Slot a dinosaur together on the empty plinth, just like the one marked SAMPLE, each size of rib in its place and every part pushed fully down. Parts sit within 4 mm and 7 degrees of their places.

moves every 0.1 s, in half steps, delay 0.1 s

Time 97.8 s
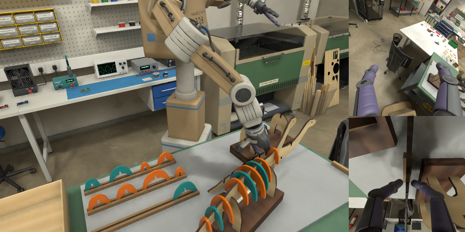C529 R574635411538591518458500591017t500483646i500517646e508531410 L636545578561552440457457420126t500575646i500426647e580521671

hold
Rt500506500i500496501
hold
Rt500506499i500495500
Rt500506500i500494500
Rt500505500i500494500
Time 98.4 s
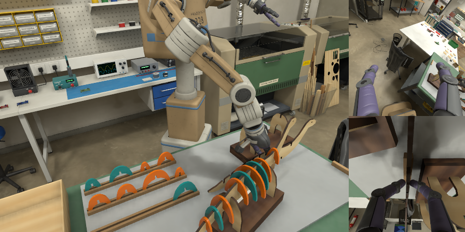C529 R574635411538591518458500591005t500491646i500512647e508531410 L636545578561552440457457420126t500575646i500426647e580521671

Rt500503500i500497500
Rt500509495i500486493
Rt500517490i500473484
Rt500524485i500464476
Ri500466477
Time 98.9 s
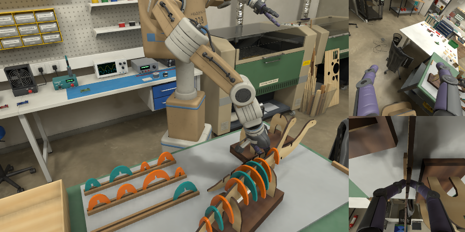C529 R574635411538591518458500591000t500493645i500509646e508531410 L636545578561552440457457420126t500575646i500426647e580521671

R497486501i500465478
R497468501
R500442504501498498500
R501418509
R503408525503498499500
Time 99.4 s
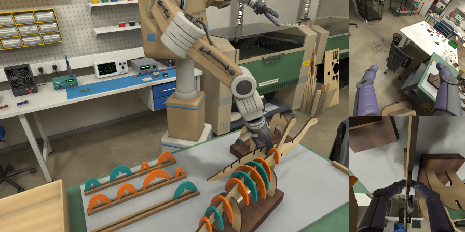C529 R574624412539591518457500590000t500493645i500509646e504525408 L636545577561552440457457420126t500575646i500426647e580521671

R513408545504496500500
R519416563504496500500
R524424578504496500500e513470499
R525432586505496498500
R525436586505494498500
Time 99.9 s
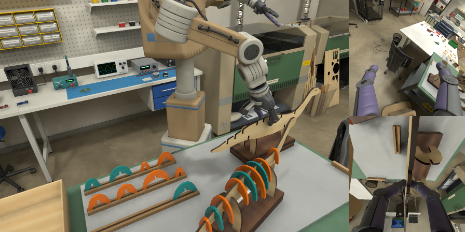C529 R580603429539589522455498589000t500493645i500509646e502516407 L636545578561552440457457420126t500575646i500426647e580521671

R524448579
R520468567503496499500
R513492545
R505518526
R501528509
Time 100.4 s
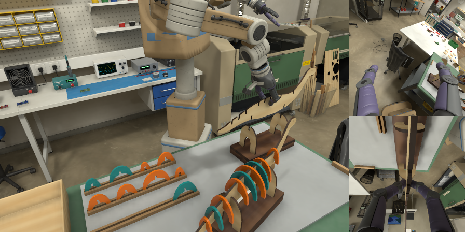C529 R585598444539589524452497588000t500494645i500509646e509515408 L636545578560552440457457420126t500575646i500426647e580521671

R497524503
R496516499
R496514500
R497510501
hold
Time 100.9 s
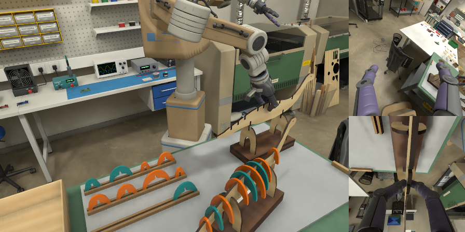C529 R584604444539589525452497588000t500494645i500509646e510518408 L636545578561552440457457420126t500575646i500426647e580521671

hold
hold
hold
hold
hold
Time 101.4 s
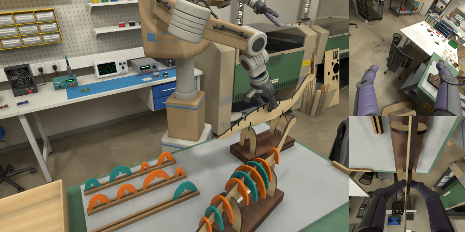C529 R585604444540589525452497588000t500494645i500509646e510518408 L636545578561552440457457420126t500575646i500426647e580521671

hold
hold
R497498501
R497502501
R499506504501498498500
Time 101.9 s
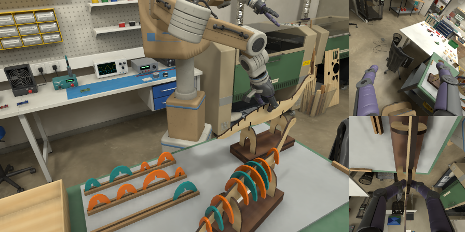C529 R585604444540589525452497588000t500494645i500509646e510519409 L636545578561552440457457420126t500575646i500426647e580521671

R499508502
R497508501
R497508501
R497508501
R497508501
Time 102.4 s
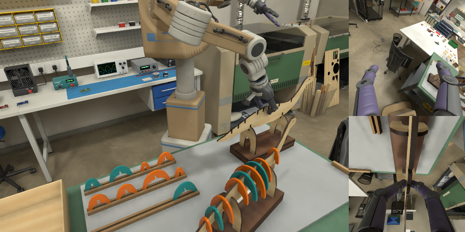C529 R585608444540588525452497587000t500494645i500509646e510520409 L636545578561552440457457420126t500575646i500426647e580521671

R497506501
R498506499
R498506499
R497508501
R496508500
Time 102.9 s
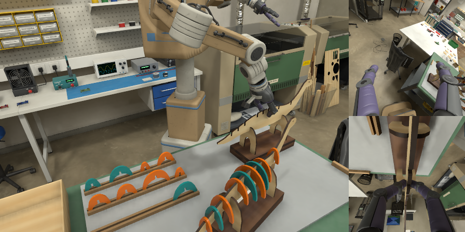C529 R585610444540588525452497587000t500494645i500509646e511522409 L636545578561552440457457420126t500575646i500426647e580521671

R496508500
R497506501e507500503
R499506502e507500503
R497506501e507504503
R497508501e506506502
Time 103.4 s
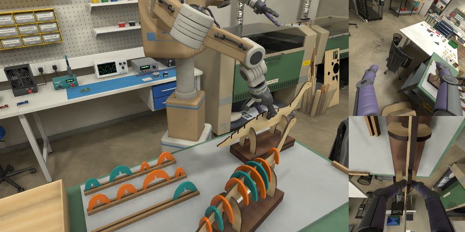C529 R585613444540588525452497587000t500494645i500509646e512522410 L636545578561552440457457420126t500575646i500426647e580521671

R497504501e504504501
Re504502501
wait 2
Rt500513493i500479489
Rt500501499i500498499
Rt500498500i500502500
Rt500497500i500504500
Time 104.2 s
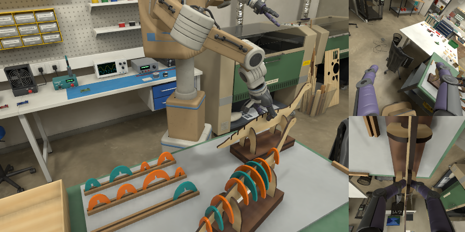C529 R585613444540588525452497587003t500491646i500511646e512523410 L636545578561552440457457420126t500575646i500426647e580521671

Rt500493500i500507500
Rt500492500
Ri500503500
Rt500498500
R494490498
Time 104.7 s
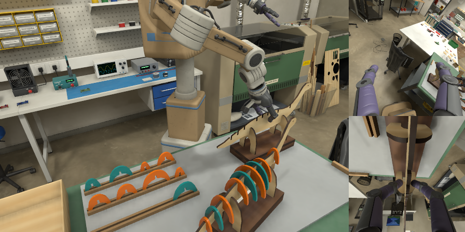C529 R585614444540588525452497587017t500483646i500517646e512523410 L636545578560552440457457420126t500575646i500426647e580521671

R487476495
R476456489
R464438482499500502500
R447440476497500507500
R428458469492500516500
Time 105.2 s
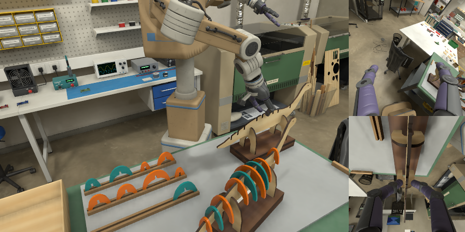C529 R577602441538589524452497588017t500483646i500517646e502517407 L636545578560552440457457420126t500575646i500426647e580521671

R416484466488502526500
R416508466484502530500
R416524466484502532500
R416532466483502534500
R414536468481502533500e523498502
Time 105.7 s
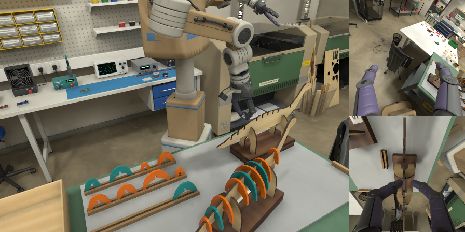C529 R555605431515598511454497589017t500483646i500517646e498514406 L636545578560552440457457420126t500575646i500426647e580521671

R414538468480502535500
R418536467481500533500
R418536469481500533500
R418536469481502533500
R419538470481502533500
